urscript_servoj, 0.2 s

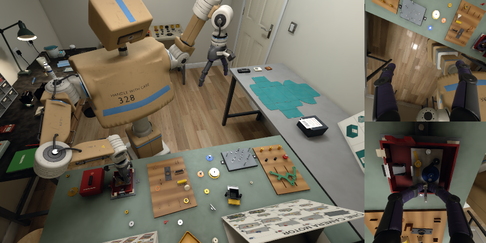R joints 82 25 -120 121 -64 -23 27, 250 -204 34, 0 0 -100, -91 41 0, 6, tips 0 -12 146, 0 11 146. L joints 165 28 -129 106 -84 61 -123, 298 282 478, 0 0 -100, 0 -100 0, 126, tips 0 75 146, 0 -74 147. Torso joints 587. Base. Camera 767 -220 888, -58 40 -71, 58 81 -1
servoj([1.4356, 0.4298, -2.1018, 2.1067, -1.1124, -0.4033, 0.4733]) # right
rq_move(242) # right
set_thumb([0.000, -0.012, 0.146]) # right
set_index([0.000, 0.011, 0.146]) # right
servoj([2.8829, 0.4886, -2.2511, 1.8435, -1.4671, 1.0574, -2.1433]) # left
rq_move(0) # left
set_thumb([0.000, 0.075, 0.146]) # left
set_index([0.000, -0.074, 0.147]) # left
set_torso([0.587])
set_base([0.000, 0.000, 0.0000])

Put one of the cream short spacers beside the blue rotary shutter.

rq_move(243) # right
set_thumb([0.000, -0.013, 0.146]) # right
set_index([0.000, 0.012, 0.146]) # right
